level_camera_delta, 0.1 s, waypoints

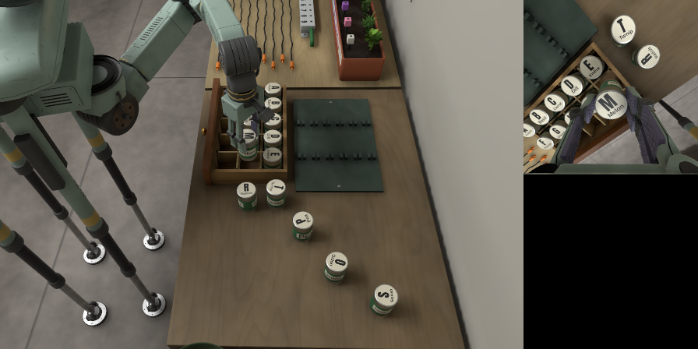R -62 778 665, 0 100 0, -68 0 -73, 46. Base. Camera 930, -3 82 58, 100 3 0

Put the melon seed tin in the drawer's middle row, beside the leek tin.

R500550500500500501497 B500500500
